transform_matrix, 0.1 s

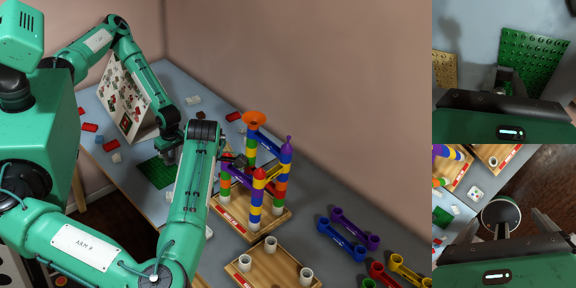R 484 -129 368, 0 0 -100, 0 -100 0, 110. L 392 388 30, 0 0 -100, -82 -57 0, 31. Base. Camera 439 -921 1234, 7 75 -65, 100 -8 2
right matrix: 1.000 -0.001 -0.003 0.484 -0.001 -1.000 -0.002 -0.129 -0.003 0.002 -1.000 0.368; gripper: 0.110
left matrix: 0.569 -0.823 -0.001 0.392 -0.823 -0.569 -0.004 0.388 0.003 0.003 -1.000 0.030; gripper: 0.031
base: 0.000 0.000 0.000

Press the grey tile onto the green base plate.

right matrix: 1.000 -0.001 -0.002 0.484 -0.001 -1.000 -0.001 -0.130 -0.002 0.001 -1.000 0.368
left matrix: 0.569 -0.822 0.001 0.393 -0.822 -0.569 -0.004 0.387 0.003 0.002 -1.000 0.025; gripper: 0.019
